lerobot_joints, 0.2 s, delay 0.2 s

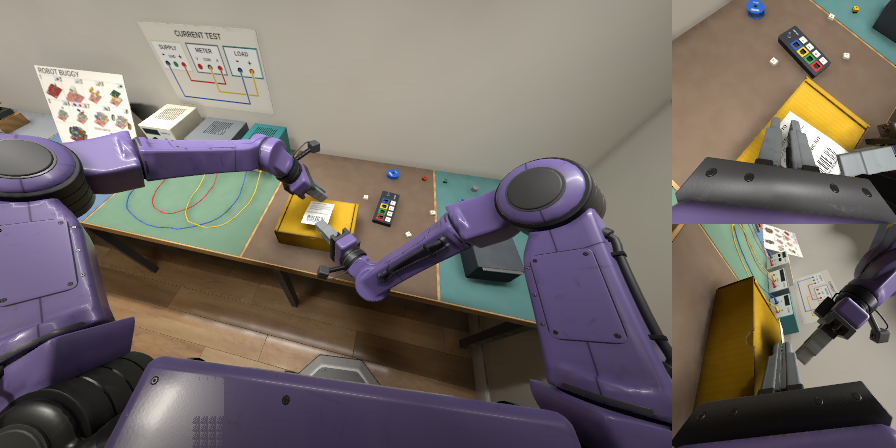R joints 109 3 36 115 -49 84 39, 484 91 952, 72 69 -7, 11 -1 99, 0. L joints 118 39 49 95 119 42 -43, 585 107 973, 25 -51 -82, -90 -43 0, 13. Torso joints 755. Base. Camera 124 8 1461, 59 7 -81, 12 -99 0
{"right_j1.pos": 109.1, "right_j2.pos": 2.7, "right_j3.pos": 36.1, "right_j4.pos": 115.4, "right_j5.pos": -49.5, "right_j6.pos": 83.6, "right_j7.pos": 38.8, "right_grip.pos": 0, "left_j1.pos": 117.7, "left_j2.pos": 39.4, "left_j3.pos": 49.4, "left_j4.pos": 95.5, "left_j5.pos": 119.0, "left_j6.pos": 41.7, "left_j7.pos": -43.3, "left_grip.pos": 14, "t1.pos": 754.6, "forward.pos": 0.0, "left.pos": 0.0, "turn_left.pos": 0.0}

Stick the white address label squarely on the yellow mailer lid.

{"right_j1.pos": 108.6, "right_j2.pos": 2.6, "right_j3.pos": 35.8, "right_j4.pos": 115.0, "right_j5.pos": -49.9, "right_j6.pos": 83.9, "right_j7.pos": 38.9, "right_grip.pos": 0, "left_j1.pos": 113.7, "left_j2.pos": 37.4, "left_j3.pos": 48.2, "left_j4.pos": 94.8, "left_j5.pos": 119.2, "left_j6.pos": 36.1, "left_j7.pos": -41.8, "left_grip.pos": 14, "t1.pos": 755.0, "forward.pos": 0.0, "left.pos": 0.0, "turn_left.pos": 0.0}
